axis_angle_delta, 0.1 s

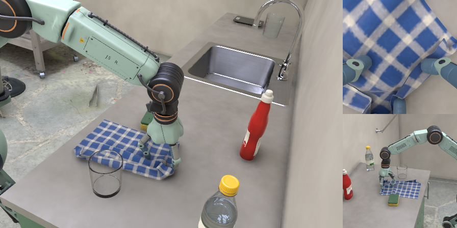R 563 201 928, 2 15 -99, 92 39 8, 69, tips 0 -48 146, 33 19 146, -35 20 146. Camera 759 -344 1469, -28 78 -56, 91 40 11

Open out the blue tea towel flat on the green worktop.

position: 0.4 0.3 -0.2; rotation: 0.51 -0.31 0.80 0.2; gripper: 9.8; thumb: 0.0 -1.1 0.0; index: 1.8 1.0 0.1; middle: -1.5 0.9 0.1
